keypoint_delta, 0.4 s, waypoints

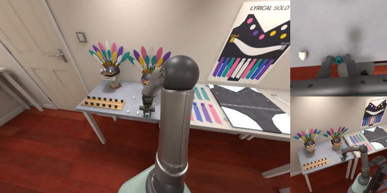R 17 597 487, 0 100 0, 99 0 -16, 32. Base. Head -27 40. Camera 612, 0 64 77, 100 0 0

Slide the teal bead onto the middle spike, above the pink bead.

R500500501531500493469500503 B500500500
